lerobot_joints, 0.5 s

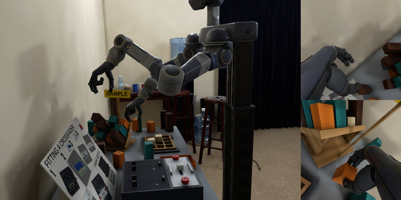R joints 49 66 -111 108 24 -63 72, 464 -120 946, 1 1 -100, 99 13 1, 32, tips 15 23 124, 24 70 125, 6 70 125, -10 41 57, -21 41 52. L joints 33 78 -60 85 53 -87 31, 600 151 1182, 0 1 -100, -99 15 0, 52, tips 15 -13 124, 24 -81 125, 6 -80 125, -10 -40 67, -21 -39 59. Torso joints 696. Base. Camera 465 1320 1378, -7 -97 -21, -100 8 -4
{"right_j1.pos": 48.6, "right_j2.pos": 66.2, "right_j3.pos": -111.4, "right_j4.pos": 108.0, "right_j5.pos": 24.2, "right_j6.pos": -62.6, "right_j7.pos": 71.9, "right_grip.pos": 33, "right_thumb_x.pos": 14.5, "right_thumb_y.pos": 23.2, "right_thumb_z.pos": 124.1, "right_index_x.pos": 24.1, "right_index_y.pos": 70.1, "right_index_z.pos": 125.4, "right_middle_x.pos": 5.6, "right_middle_y.pos": 70.3, "right_middle_z.pos": 125.3, "right_ring_x.pos": -9.6, "right_ring_y.pos": 41.2, "right_ring_z.pos": 57.1, "right_little_x.pos": -21.5, "right_little_y.pos": 40.6, "right_little_z.pos": 51.6, "left_j1.pos": 32.7, "left_j2.pos": 78.2, "left_j3.pos": -60.1, "left_j4.pos": 85.1, "left_j5.pos": 52.7, "left_j6.pos": -87.1, "left_j7.pos": 31.5, "left_grip.pos": 54, "left_thumb_x.pos": 15.3, "left_thumb_y.pos": -13.4, "left_thumb_z.pos": 124.3, "left_index_x.pos": 23.7, "left_index_y.pos": -80.6, "left_index_z.pos": 125.3, "left_middle_x.pos": 6.1, "left_middle_y.pos": -80.0, "left_middle_z.pos": 124.8, "left_ring_x.pos": -9.6, "left_ring_y.pos": -40.0, "left_ring_z.pos": 66.6, "left_little_x.pos": -21.4, "left_little_y.pos": -38.9, "left_little_z.pos": 59.3, "t1.pos": 695.8, "forward.pos": 0.0, "left.pos": 0.0, "turn_left.pos": 0.0}

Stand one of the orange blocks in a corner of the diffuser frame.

{"right_j1.pos": 33.2, "right_j2.pos": 54.5, "right_j3.pos": -111.6, "right_j4.pos": 113.0, "right_j5.pos": 12.0, "right_j6.pos": -86.2, "right_j7.pos": 89.4, "right_grip.pos": 18, "right_thumb_x.pos": 17.3, "right_thumb_y.pos": 50.2, "right_thumb_z.pos": 116.1, "right_index_x.pos": 22.4, "right_index_y.pos": 55.2, "right_index_z.pos": 121.3, "right_middle_x.pos": 5.6, "right_middle_y.pos": 56.2, "right_middle_z.pos": 120.1, "right_ring_x.pos": -10.6, "right_ring_y.pos": 42.0, "right_ring_z.pos": 56.2, "right_little_x.pos": -21.4, "right_little_y.pos": 41.3, "right_little_z.pos": 50.9, "left_j1.pos": 32.6, "left_j2.pos": 78.2, "left_j3.pos": -60.1, "left_j4.pos": 85.1, "left_j5.pos": 52.6, "left_j6.pos": -87.1, "left_j7.pos": 31.5, "left_grip.pos": 54, "left_thumb_x.pos": 15.4, "left_thumb_y.pos": -13.3, "left_thumb_z.pos": 124.3, "left_index_x.pos": 23.7, "left_index_y.pos": -80.5, "left_index_z.pos": 125.9, "left_middle_x.pos": 6.1, "left_middle_y.pos": -80.0, "left_middle_z.pos": 124.8, "left_ring_x.pos": -9.7, "left_ring_y.pos": -40.0, "left_ring_z.pos": 66.7, "left_little_x.pos": -21.3, "left_little_y.pos": -38.9, "left_little_z.pos": 59.1, "t1.pos": 696.3, "forward.pos": 0.0, "left.pos": 0.0, "turn_left.pos": 0.0}
